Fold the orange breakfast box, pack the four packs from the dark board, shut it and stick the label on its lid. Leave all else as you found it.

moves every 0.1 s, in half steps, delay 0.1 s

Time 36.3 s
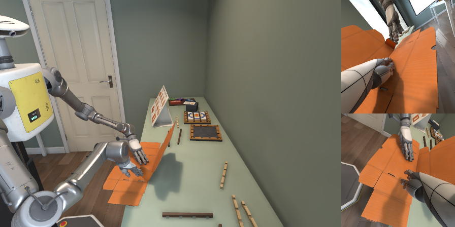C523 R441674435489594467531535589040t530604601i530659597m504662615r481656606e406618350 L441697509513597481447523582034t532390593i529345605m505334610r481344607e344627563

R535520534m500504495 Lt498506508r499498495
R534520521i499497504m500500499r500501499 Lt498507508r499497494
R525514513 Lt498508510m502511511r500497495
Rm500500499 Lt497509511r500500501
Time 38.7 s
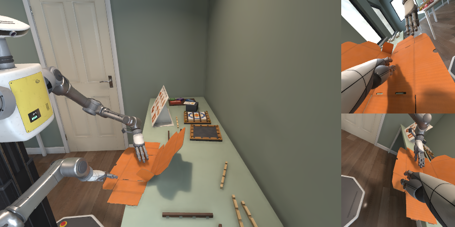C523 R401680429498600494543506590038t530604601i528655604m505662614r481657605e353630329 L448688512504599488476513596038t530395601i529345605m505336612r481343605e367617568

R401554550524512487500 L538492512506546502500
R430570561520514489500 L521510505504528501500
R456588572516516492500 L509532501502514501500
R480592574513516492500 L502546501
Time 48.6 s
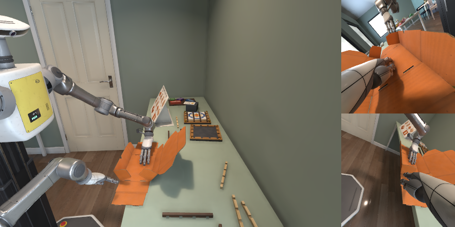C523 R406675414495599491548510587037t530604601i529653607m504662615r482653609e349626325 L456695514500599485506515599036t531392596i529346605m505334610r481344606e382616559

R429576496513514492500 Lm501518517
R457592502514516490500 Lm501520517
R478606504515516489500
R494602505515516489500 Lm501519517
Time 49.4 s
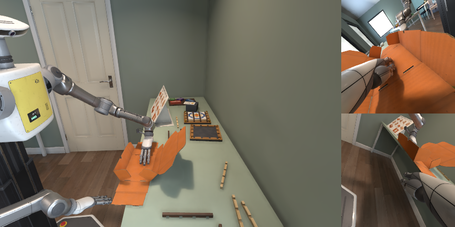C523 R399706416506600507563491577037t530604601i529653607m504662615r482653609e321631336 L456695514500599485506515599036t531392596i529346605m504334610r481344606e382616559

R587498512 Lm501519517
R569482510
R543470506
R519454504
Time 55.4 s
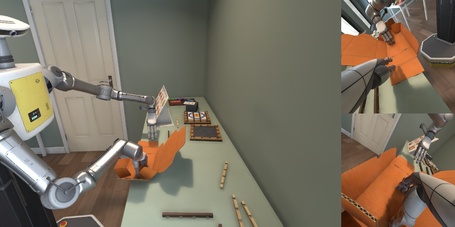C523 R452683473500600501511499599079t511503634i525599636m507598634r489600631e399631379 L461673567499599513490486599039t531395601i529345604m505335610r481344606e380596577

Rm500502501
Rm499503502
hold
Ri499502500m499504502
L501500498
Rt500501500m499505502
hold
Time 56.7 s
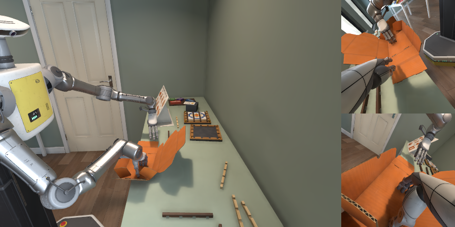C523 R452683474501600501511499599080t511502634i525600635m507597635r489600631e399632379 L464675567504599512486488598039t531395601i529345604m505335610r481344606e380598576

L577536495491480454500
L566534493493482461500
Ri500499500m498509503 L548532477496486470500
L524534459
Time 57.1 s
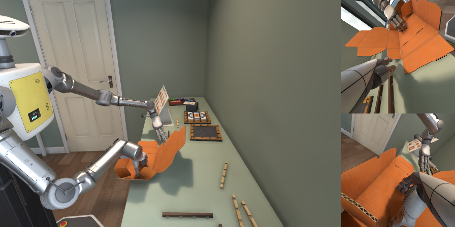C523 R452683473501600501511499599080t511502633i525600636m507598635r489600631e399632379 L480681566530595508471500596039t531395601i529345604m505335610r481344606e380605571

L503528451500498493500
Rm498510502 L487520464
R499520494t500502501 L468506480503500507500i501500500
L449488486510500524500i504498497
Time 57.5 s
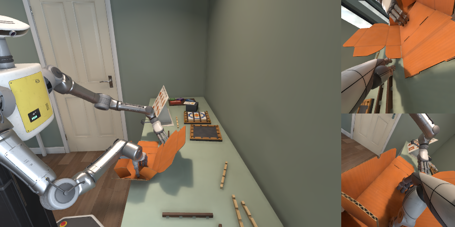C523 R452683473501600502511498599080t511502633i525599636m507597635r489600631e399632378 L482687559536593509468503595038t531395601i524347607m505335610r481344606e378611568

Rm498511502 L442464488518500537500i503498498
Rm498512501 L443454484522500545500i503498498
Rt500502500 L452450474524500546500
L459446464525502545500i502499498
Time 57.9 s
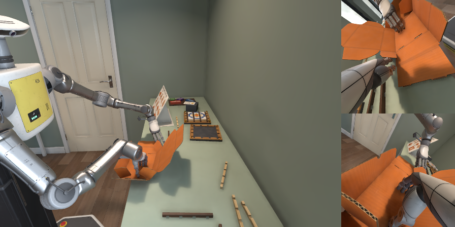C523 R452683473501600501511499599079t511503634i525599636m506598636r489600631e399632378 L470682557515597519468487594039t531395601i529344604m505335610r481344606e374606574

Rm498512501 L457448457521502537500e527466510
L449456451512502521500i501499499e498478516
L442472447503500510500i501500500e475492519
Rt500501500 L445490439
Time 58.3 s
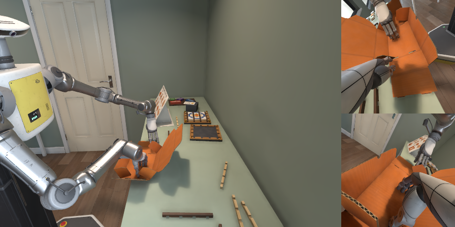C523 R452683473501600501511499599079t511504634i525599636m506598635r489600631e399632378 L460672549493594533475466591039t531395601i530344603m505335610r481344606e378600577

Rm498512501 L460504435499500502500i500500499
L475514431i499500500
Rt500501500m499513501 L493522434
L512524445
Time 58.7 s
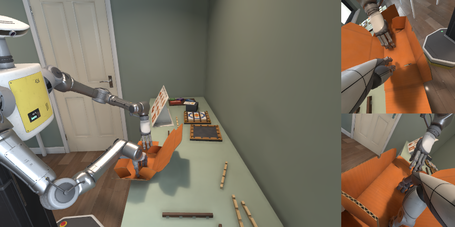C523 R452683473501600501511499599079t511504634i525599636m506599635r489600631e399632378 L451672535491594533475466591039t531395601i530344604m505335611r481344606e374604576

L524524459m500499500
Rt500499500 L529526469m500499500
L524520480r499499499
Rm498513501
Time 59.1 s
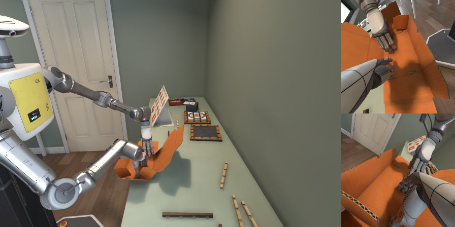C523 R452683473501600501511499599079t511504634i525599636m507599635r489600631e399632378 L455678527491594533475466591040t531395601i529345604m505334610r482344606e379608569

hold
hold
hold
Rm499508501
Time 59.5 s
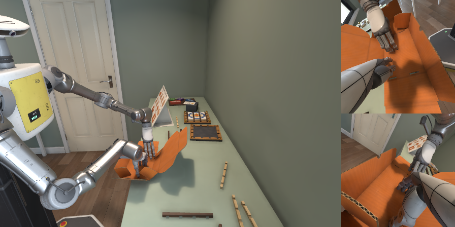C523 R452683473501600501511499599082t511503634i525599636m506602635r489600631e399632379 L456678527491594533475466591039t531395601i529345604m505334610r481343605e379608569

L495496511
Rm500507501 L483492534500502500500
Rm500506502 L474488558500504500500
L468486573500506500500
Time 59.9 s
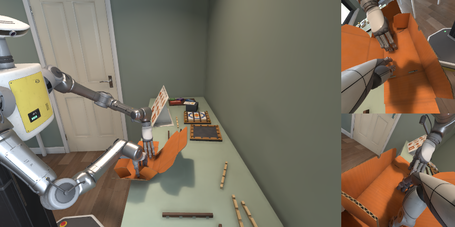C523 R452683473501600501511499599081t511503634i525599636m506603635r489600631e399632379 L454677531492594533476466591039t531395601i529345604m505334610r481343605e376605574

Rm500505502 L469484581
L472482588
Rm500504501 L471480597502500501500
Rt500500501 L462484603
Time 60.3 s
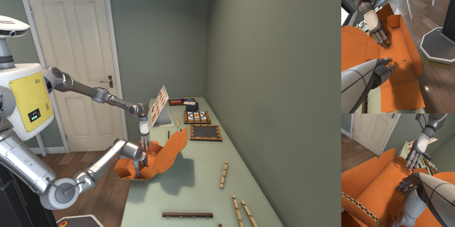C523 R452683473501600502511498599082t511503634i525599636m506602636r489600631e399632379 L449674546493594533478466592039t531395601i529345604m505334610r481343605e369600580

Rm500503501 L449486603503500502500
L431492598505500503500
Rt500504500i500498500m500501500 L411498577506500502500
Rt500514500i499493500m500497500 L392504549
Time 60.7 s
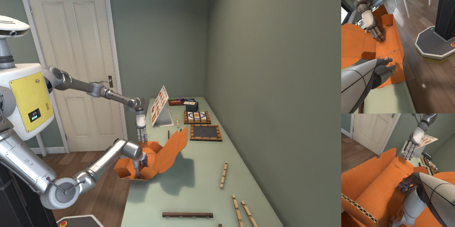C523 R452683474501600501511499599082t511502634i525599636m506601635r489600631e399632379 L436672569492593535479464591039t531395601i529345604m505334610r480343605e354589591

Rt501525499i499488500m500493500 L390506520
Rt501528498i499486500m500492500 L403508502
Rt501521499i500490500 L426514480499498502500
Rt500510500i500496501m500497501 L452522454497496500500
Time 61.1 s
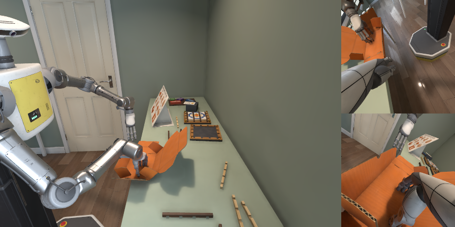C523 R452683473500600500511500599067t512512634i525594635m506596635r489600631e399631379 L415673573492593536479463590039t531395601i529345604m505334610r480343605e338582595

Rt499501500i500498500m500501500 L473526437496496499500
Rt499498500i500500501 L486524436496496499500
Rt499496500i500501500m500503500 L506516453
Rt498495500i500502500 L531506473
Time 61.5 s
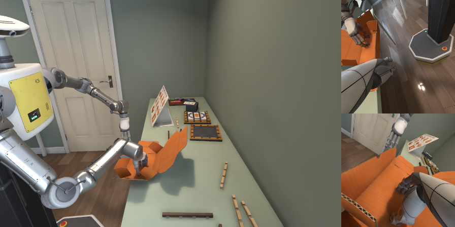C523 R452683473500600500511500599065t512513634i525594635m506595635r489600631e399631379 L410678563492594534476465591039t531395601i529345604m505334610r480343605e336586594

Rt499494500i500503500m500502501 L553496484
Rt498493500i500504500 L562488478
L564486469
Rt499493500 L559484461500502500500
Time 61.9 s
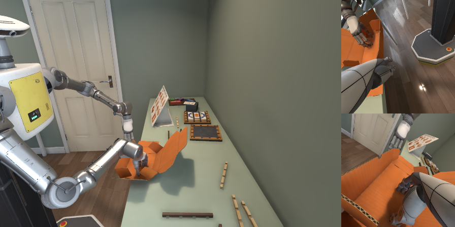C523 R452683474500600500511500599066t512512634i524593636m506596635r489600631e399631379 L420677558492594533476466591039t531395601i529345604m505334610r481344606e346593591

Ri500505500 L559482458500506500500
Rt499492500m500503500 L559480461500512500500
L560484467498516499500m499503502
L558492463498518499500m498498497
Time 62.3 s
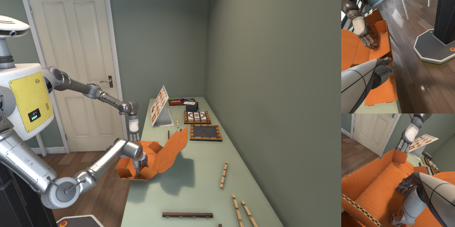C523 R452683474500600500511500599066t512512634i524593636m506597635r489600631e399631379 L432674550493594534482465592038t531395601i529345604m506337613r481343605e358596587

L550502457500516500500i499500500m498497495
L542508451500516500500i499498498m500497496
L523514450500518500500m500499499
L500514451498518499500i500498498
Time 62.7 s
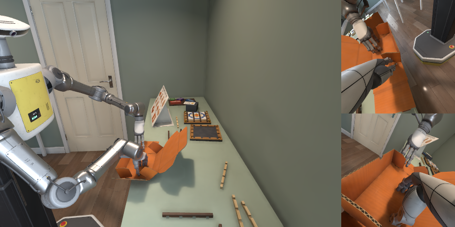C523 R452683474500600500511500599067t512512634i524593636m506598635r489600631e399631379 L443675542497594534493466594039t531395601i528346606m504334609r481343605e368600581

L481514457498514499500i500498498
L470514469500510500500
L471512482
L476506485i501501500
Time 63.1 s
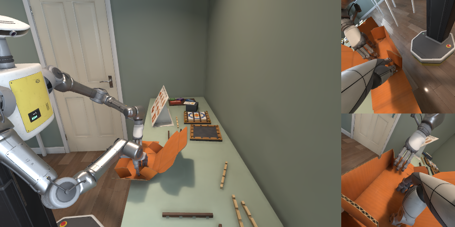C523 R452683474500600500511500599067t512512634i524593636m506598635r489600631e399631379 L440678535500594534501466594040t531395601i528344604m504334610r481343605e368602579

L494490491i501502501
L519464494i502500499
L534436497498498499500
L534414497497496500500i501500500
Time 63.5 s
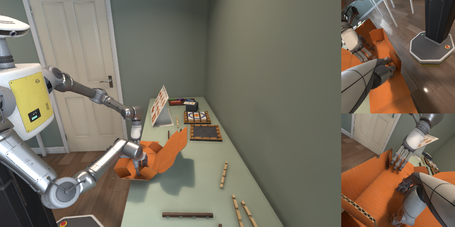C523 R452683474500600500511500599067t512512634i524593636m506598635r489600631e399631379 L440674533501594534502466594039t531395601i529345604m504334610r481343605e369600580

L527410497496496499500i500499500
L518420498496496499500i500500501
L510448500497496500500
L504474498i500501500
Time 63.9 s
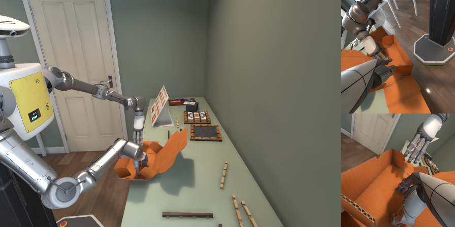C523 R452683474500600500511500599067t512512634i524593636m506598635r489600631e399631379 L444659532501595531499469595040t531395601i529344604m504334610r481343605e372595583

hold
hold
hold
hold
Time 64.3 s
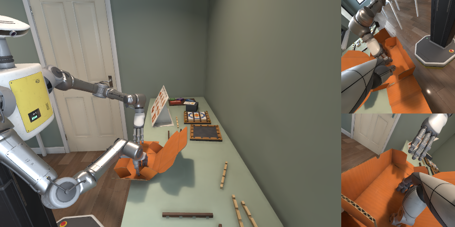C523 R452683474500600500511500599067t512512634i524593636m506598635r489600631e399631379 L445656532500595531498469595039t531395601i529345604m504334610r481343605e372593583

hold
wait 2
Lt499506502
hold
Lt499507502
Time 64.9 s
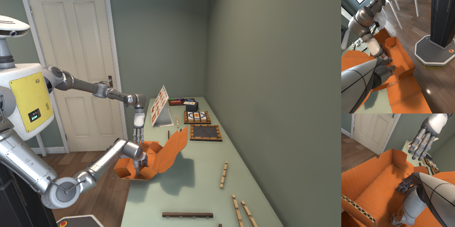C523 R452683474500600500511500599067t512512634i524593636m506598635r489600631e399631379 L445656532500595531498469595041t530397601i529345604m504334610r481343605e372593583

Lt499508500
Lt499509499
Lt499508497
Lt500504495
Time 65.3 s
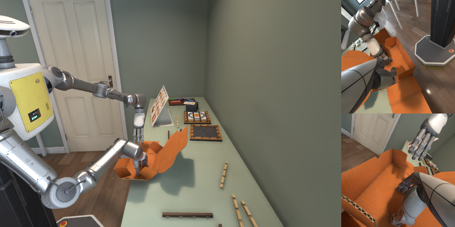C523 R452683474500600500511500599067t512512634i524593636m506598635r489600631e399631379 L445656532500595531498469595051t529407601i529345604m504334610r481343605e372593583

hold
hold
L505506496487492505500t500501500e500514493
L513512495473482510500
